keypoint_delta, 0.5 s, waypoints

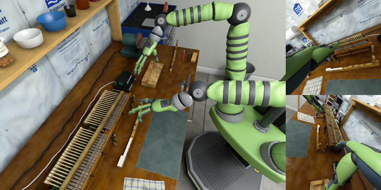R 27 617 782, 1 100 0, -72 1 -70, 118, tips 15 -30 140, 25 142 130, 5 148 137. L 44 629 411, -19 98 3, 98 19 8, 10, tips 80 -110 89, 27 -162 112, 6 -107 144. Camera 1720, -2 75 66, 100 2 0

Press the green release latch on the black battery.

R419529534475501519525499479t500500500i500499500m500499500 L505526612464494512476488528t502497494i500500500m500500500
